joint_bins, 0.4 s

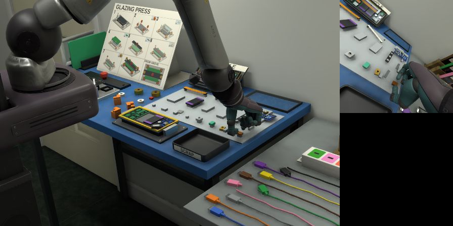R joints 37 59 11 104 -53 -17 16, 522 -156 11, -2 3 -100, 99 10 -2, 9, tips 18 30 107, 18 64 108, 6 43 74, -10 40 66, -22 39 60. Torso joints 761. Base. Camera -308 -952 617, 54 73 -42, 78 -63 -8

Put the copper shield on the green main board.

127 130 127 126 129 127 127 25 128 128 128 128 128 128 128 128 128 128 128 128 128 128 128 128 128 128 128
